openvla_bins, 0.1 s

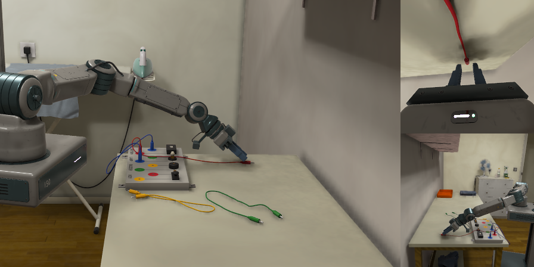R 149 78 1879, 73 67 15, 4 -26 97, 26. Camera 605, 4 -96 -27

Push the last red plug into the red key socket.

129 131 129 128 128 128 61
